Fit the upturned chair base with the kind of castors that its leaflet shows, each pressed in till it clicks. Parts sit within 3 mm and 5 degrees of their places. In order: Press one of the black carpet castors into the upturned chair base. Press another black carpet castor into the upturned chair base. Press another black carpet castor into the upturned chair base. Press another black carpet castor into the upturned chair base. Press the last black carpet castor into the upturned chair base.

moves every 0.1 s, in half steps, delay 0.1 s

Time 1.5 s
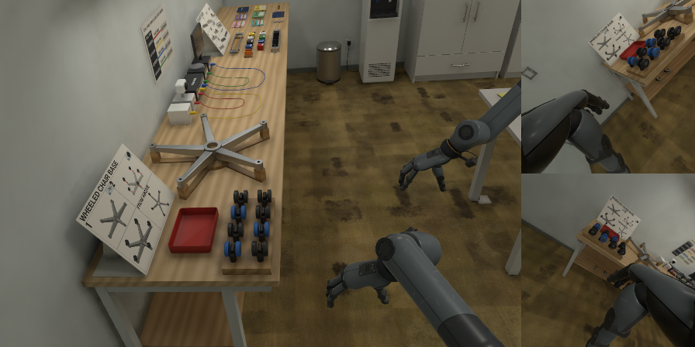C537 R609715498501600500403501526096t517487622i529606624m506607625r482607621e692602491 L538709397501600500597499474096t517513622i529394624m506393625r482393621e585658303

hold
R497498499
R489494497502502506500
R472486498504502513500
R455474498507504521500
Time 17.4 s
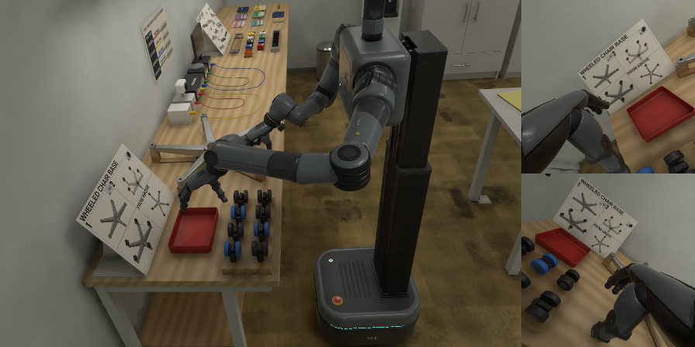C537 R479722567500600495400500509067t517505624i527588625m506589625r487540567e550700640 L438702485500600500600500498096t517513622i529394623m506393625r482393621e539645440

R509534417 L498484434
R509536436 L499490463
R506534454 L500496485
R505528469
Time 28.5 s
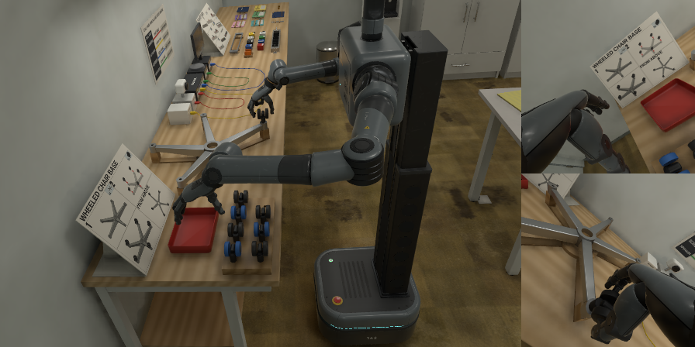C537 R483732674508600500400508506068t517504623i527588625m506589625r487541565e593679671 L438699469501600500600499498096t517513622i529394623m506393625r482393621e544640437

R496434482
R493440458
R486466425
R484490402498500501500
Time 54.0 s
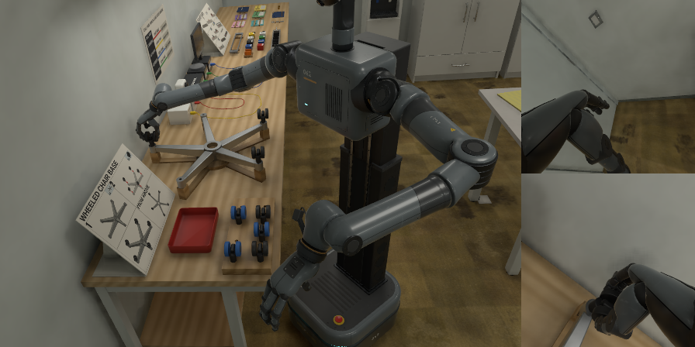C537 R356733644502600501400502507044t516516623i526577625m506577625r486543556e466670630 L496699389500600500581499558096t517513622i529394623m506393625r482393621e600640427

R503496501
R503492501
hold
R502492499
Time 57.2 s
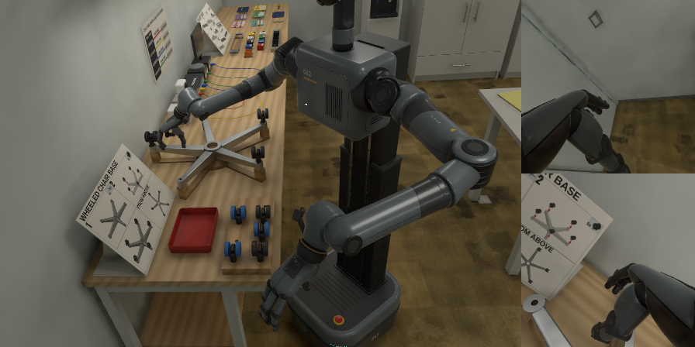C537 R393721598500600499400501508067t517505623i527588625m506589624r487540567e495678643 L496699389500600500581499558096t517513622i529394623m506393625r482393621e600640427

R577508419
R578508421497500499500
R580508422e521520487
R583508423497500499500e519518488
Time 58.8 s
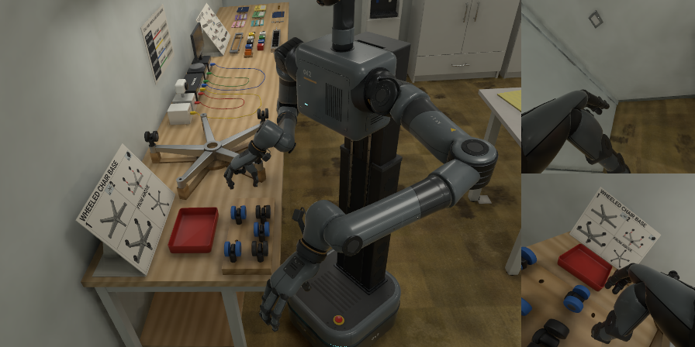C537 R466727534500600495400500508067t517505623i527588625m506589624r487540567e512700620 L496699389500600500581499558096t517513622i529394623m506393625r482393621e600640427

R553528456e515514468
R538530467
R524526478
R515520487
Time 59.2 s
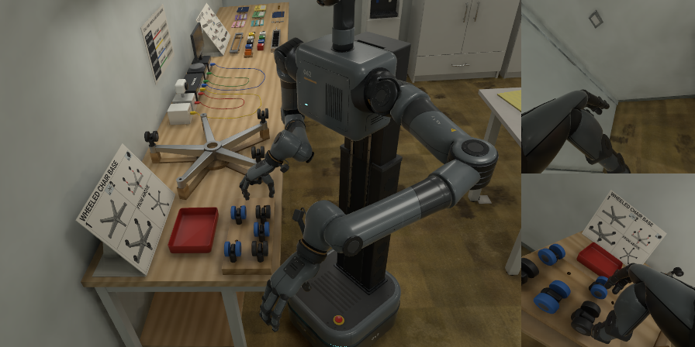C537 R477732525499600494400500508067t517505623i527588625m506589624r487540567e515703612 L496699389500600500581499558096t517513622i529394623m506393625r482393621e600640427

R506510494
R501504497
hold
hold
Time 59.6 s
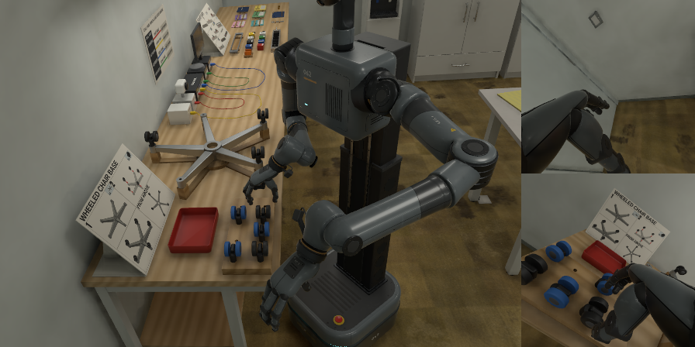C537 R480736522500600494400501508067t517505623i527588625m506589624r487540567e516703611 L496699389500600500581499558096t517513622i529394623m506393625r482393621e600640427

hold
R496516501
R494536500
R495550497499500498500
R497554497t500504500i500497500m500497500
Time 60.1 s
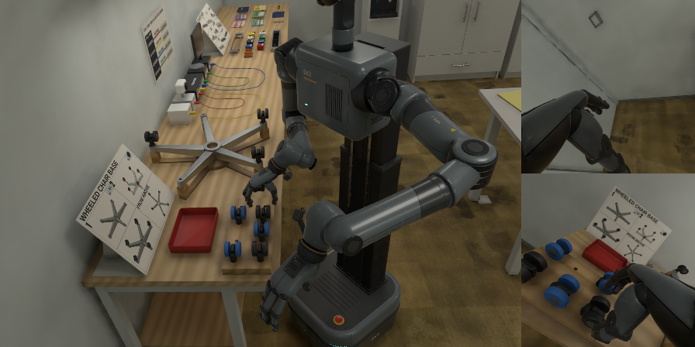C537 R479739522500600494400501508067t517505623i527588625m506589624r487540567e516703611 L496699389500600500581499558096t517513622i529394623m506393625r482393621e600640427

R499544498t500509500i499492500m500492500
R502528499t500513500i499488500m500488500
R502512499t500512500i499488500m500488500
R500504500t500510500i499489500m500488500
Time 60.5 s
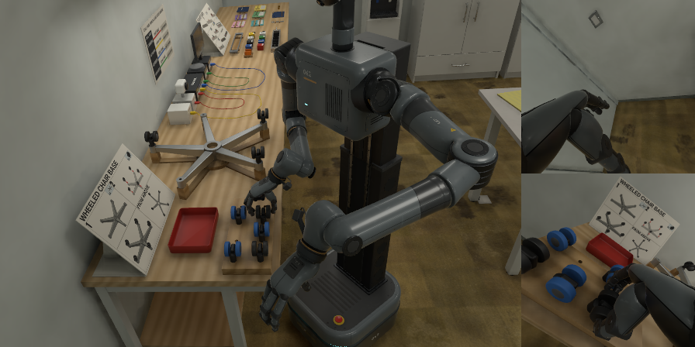C537 R479749521501600494400502508052t517512623i527581625m506582625r487540567e516703612 L496699389500600500581499558096t517513622i529394623m506393625r482393621e600640427

Rt501505500i500498500m500499500
Rt502519497i500493499m500494498r500500497
Rt503533492i499487497m500488496
Rt503535490i499484496m500485495r500500497
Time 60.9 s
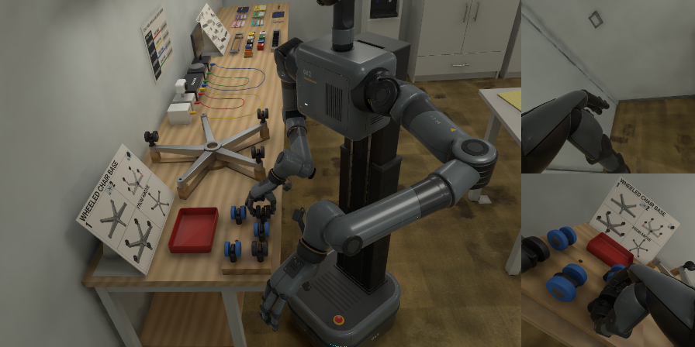C537 R479749521501600493400501508047t516514624i526578625m506578625r487540566e516703612 L496699389500600500581499558096t517513622i529394623m506393625r482393621e600640427

Rt504536490i498480496m500482495r500500497
Rm500481494r500500497
R500496500r500500497
R499482503r500500497e494500502
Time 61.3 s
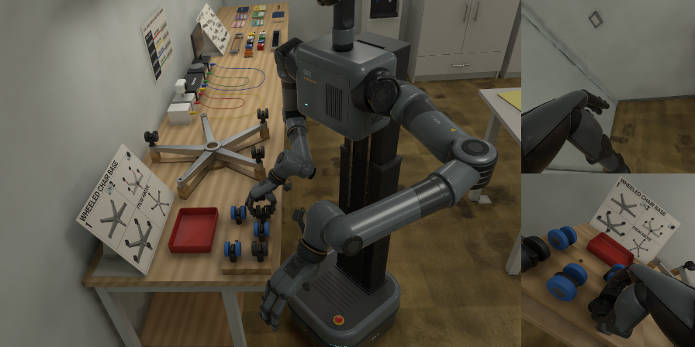C537 R479749521501600493400502508045t516516624i526577625m506578625r487540562e516703612 L496699389500600500581499558096t517513622i529394623m506393625r482393621e600640427

R499462503e494500502
R499436504r500501497e499500498
R498416507e500502494
R488406514e494502494
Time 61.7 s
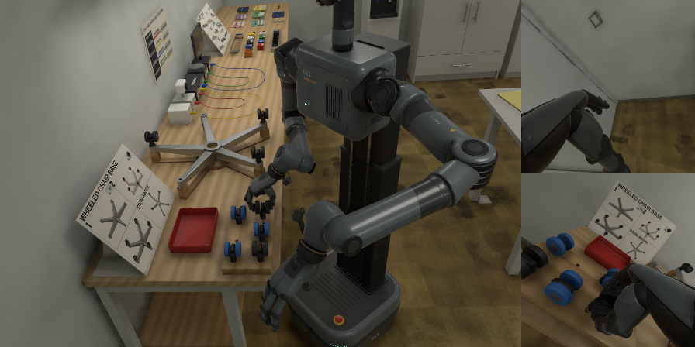C537 R479741522501600493400502508045t516516624i526577625m506577625r487540559e515703612 L496699389500600500581499558096t517513622i529394623m506393625r482393621e600640427

R472406524m500482495r500501499e505502490
R445428538502500499500e531502492
R426454551e532498500
R416478558503500501500e505494515
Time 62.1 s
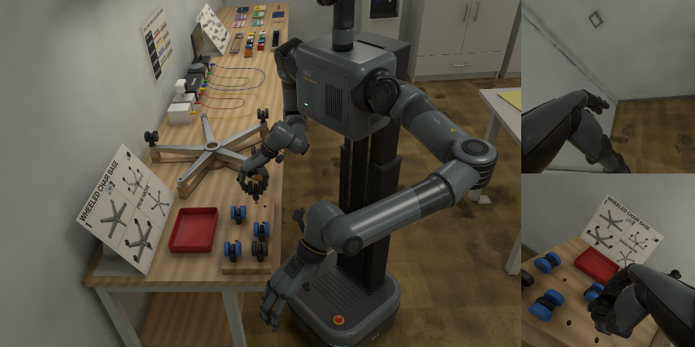C537 R473723527501600493400502508045t516516624i526577625m506577625r487542557e518704611 L496699389500600500581499558096t517513622i529394623m506393625r482393621e600640427

R410490560503500503500e483490526
R406496561e477488526
R406498559503500501500e474490525
R407496559504500501500e471490522
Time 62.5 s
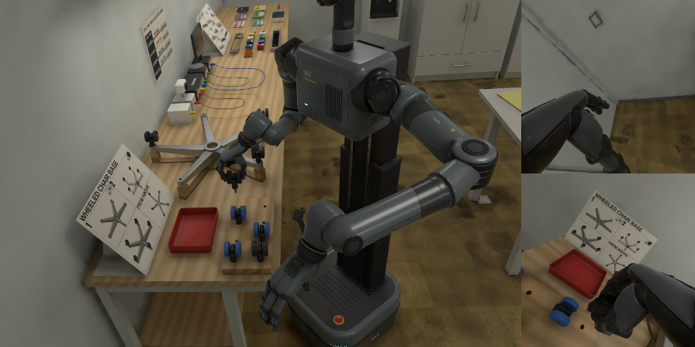C537 R454720540501600495400502508045t516516624i526577625m506577625r487542557e517702615 L496698389500600500581500558096t517513622i529394623m506393625r482393621e600640427

R409494558e468490519
R408496561503502503500e468490519
R408496561503500503500
R407496559
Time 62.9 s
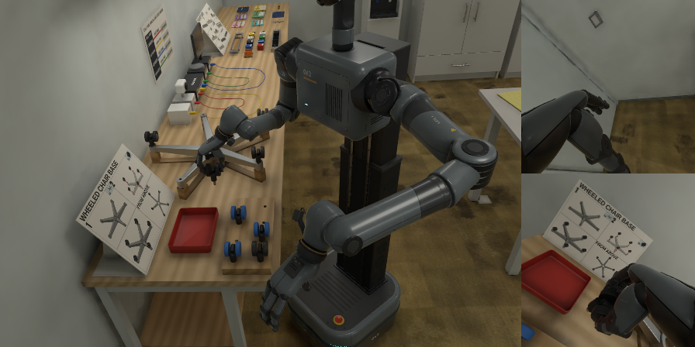C537 R434719553501600498400501508045t516516624i526577625m506577625r487542557e510700619 L496699389500600500581499558096t517513622i529394623m506393625r482393621e600640427

R409498558503500501500
R413500555
R420502553
R432508545e470488512
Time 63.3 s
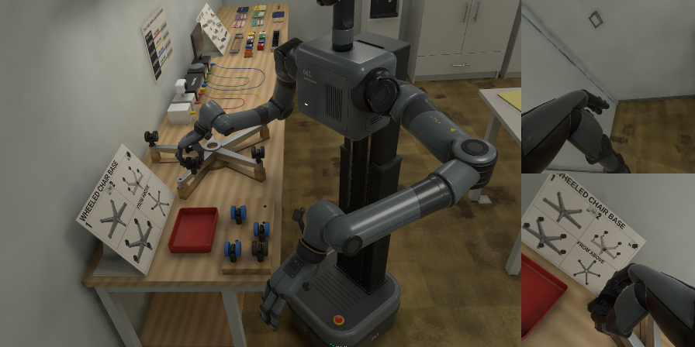C537 R414719565501600499400501508045t516516624i526577625m506577625r487542557e502698621 L496699389500600500581500558096t517513622i529394623m506393625r482393621e600640427

R445514538
R457516529
R467516521
R479512513
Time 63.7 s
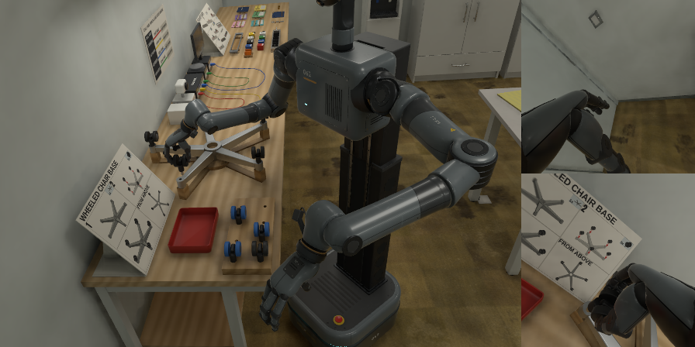C537 R401722574501600499400501508045t516516624i526577625m506577625r487542557e497696623 L496699389500600500581499558096t517513622i529394623m506393625r482393621e600640427

R488508508
hold
R501500502501500502500
hold
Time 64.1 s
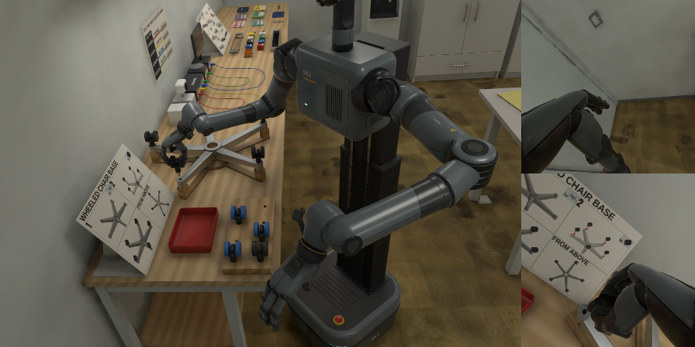C537 R398724576500600499400501508045t516516624i526577625m506577625r487542557e496696623 L496699389500600500581499558096t517513622i529394623m506393625r482393621e600640427

hold
Rt505536489r500501499
hold
hold
R500502500
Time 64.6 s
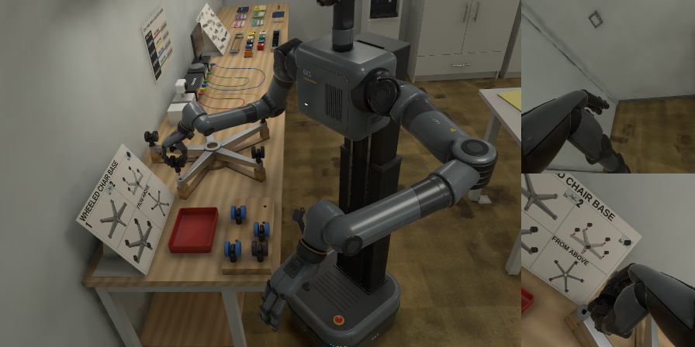C537 R398724576500600500400500508044t516516624i526577625m506577625r486542557e496696623 L496699389500600500581499558096t517513622i529394623m506393625r482393621e600640427

R501506497
R501508497
R501508497499500498500
R501508497
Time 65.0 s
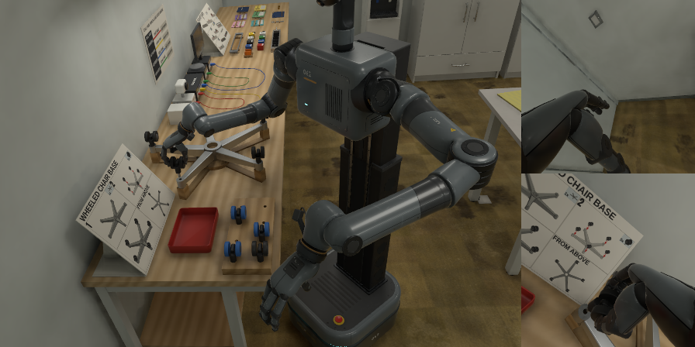C537 R398725575500600500400500508044t517516624i526577625m506577625r486543556e496696622 L496699389500600500581499558096t517513622i529394623m506393625r482393621e600640427

R499508498
R500510500
R500510500
R502510499
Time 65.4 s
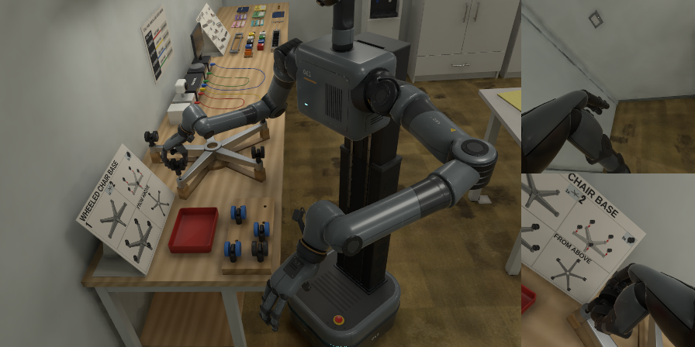C537 R398726575501600499400501508044t517516624i526577625m506577625r486543556e496696622 L496699389500600500581499558096t517513622i529394623m506393625r482393621e600640427

R502510499
R500510500
R500512500
R500512500
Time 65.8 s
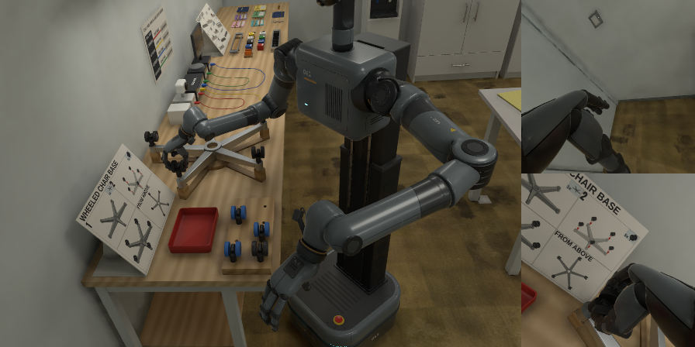C537 R398729575501600499400501508044t517516624i526577625m506577625r486543556e497696622 L496699389500600500581499558096t517513622i529394623m506393625r482393621e600640427

R500510500
R500510500
R502510499
R502510499
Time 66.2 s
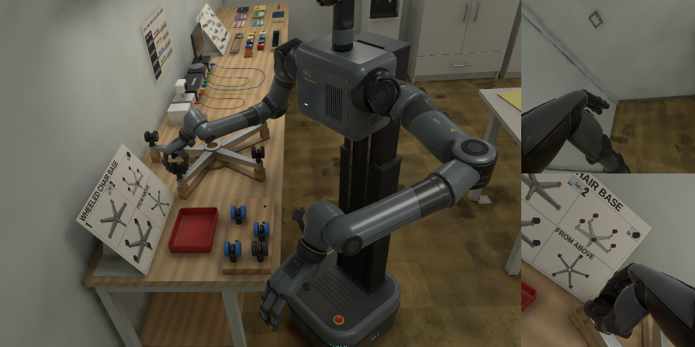C537 R398732575501600499400501508044t517516624i526577625m506577625r486543556e497697621 L496699389500600500581499558096t517513622i529394623m506393625r482393621e600640427

R500510500
R500512500
R500514500
R500518500
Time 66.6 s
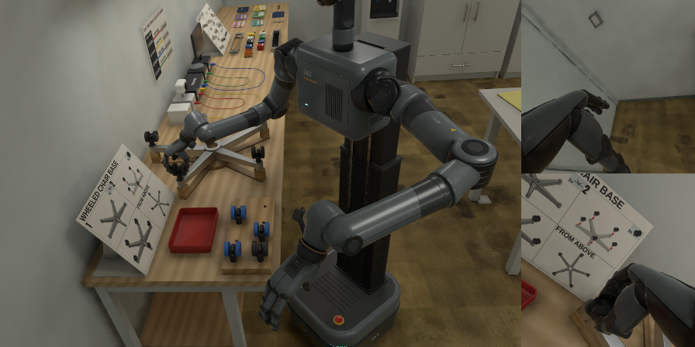C537 R398733575500600499400500508044t516516623i526577625m506577625r486543556e498697621 L496698389500600500581500558096t517513622i529394623m506393625r482393621e600640427

R500500500
hold
hold
hold
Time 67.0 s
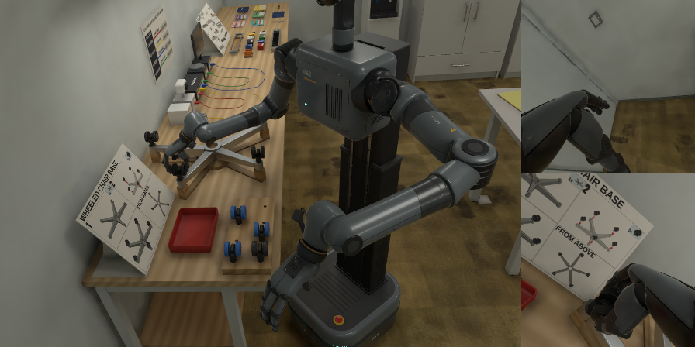C537 R398733575501600499400501508044t516516623i526577625m506577625r486543556e498697621 L496699389500600500581499558096t517513622i529394623m506393625r482393621e600640427

hold
hold
R502496499
R502494499
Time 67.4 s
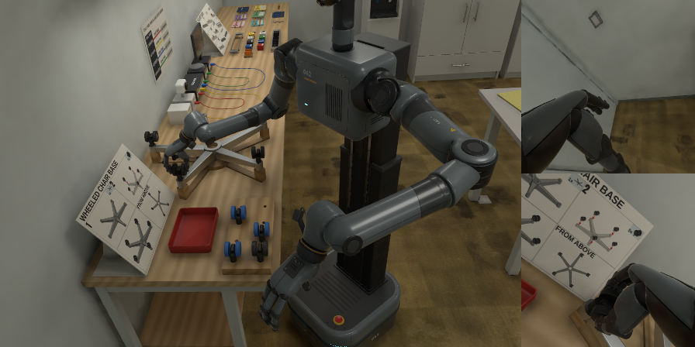C537 R398733575501600499400501508044t516516623i526577625m506577625r486543556e498697621 L496699389500600500581499558096t517513622i529394623m506393625r482393621e600640427

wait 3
R502496499t502519497i499490499m500491498
R502500499t500499500i500499500m500499500
Ri500501500m500501500
Rt500499500i500502500m500501500
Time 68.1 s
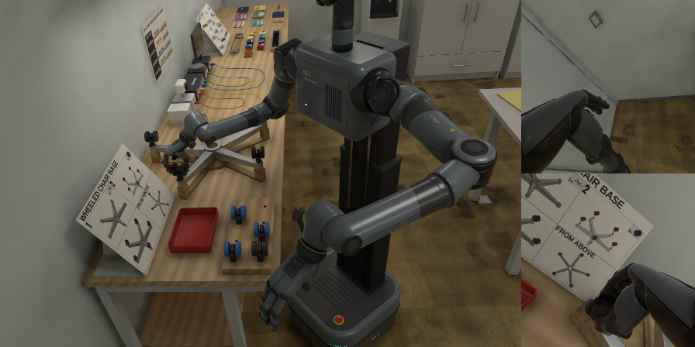C537 R398733575500600499400500508046t516515623i526578625m506578625r486543556e498697621 L496699389500600500581499558096t517513622i529394623m506393625r482393621e600640427

Rt500499500i500502500m500502500
Rt500498500i500502500m500502500
Rt500492500i501508500m500508500r500499504
R500500500t501490500i501510500m500511500r500497506
Rt501493500i501507500m500508500r500497507
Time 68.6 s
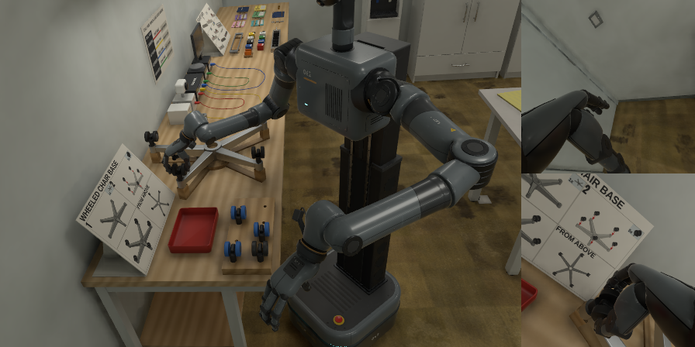C537 R398733575501600499400501508054t516512624i527582625m506582625r486543557e498697621 L496699389500600500581499558096t517513622i529394623m506393625r482393621e600640427

Ri500502499m500502499r500499506
R500496500r500500504
R500480500r500500503
R502462499r500500502
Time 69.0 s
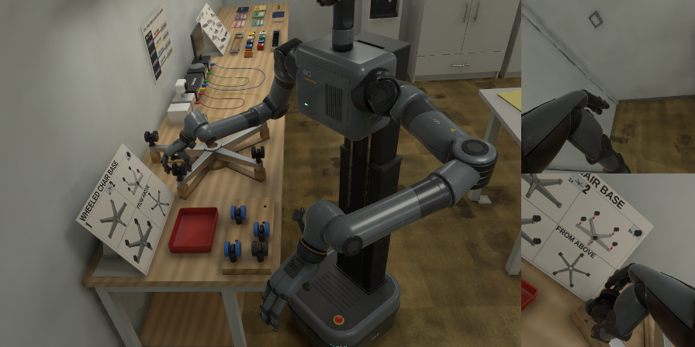C537 R398733575501600499400501508067t517505624i527588625m506589624r487540565e498697621 L496699389500600500581499558096t517513622i529394623m506393625r482393621e600640427

R509442489
R519432475
R539452450
R559482427
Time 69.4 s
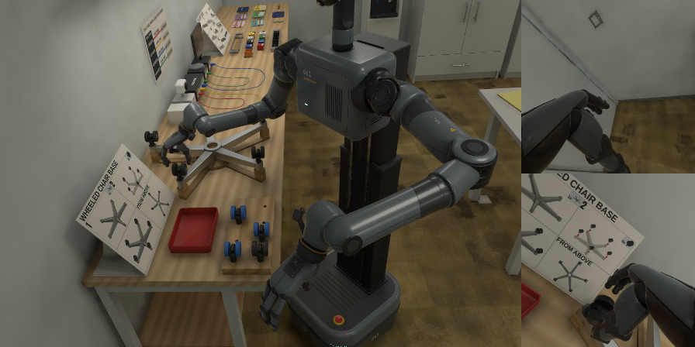C537 R400722572500600499400500508067t517505623i527588624m506589624r487540567e496697621 L496699389500600500581499558096t517513622i529394623m506393625r482393621e600640427

R569502415497502499500e513516475
R571506412
R569508413498500501500
R567510414
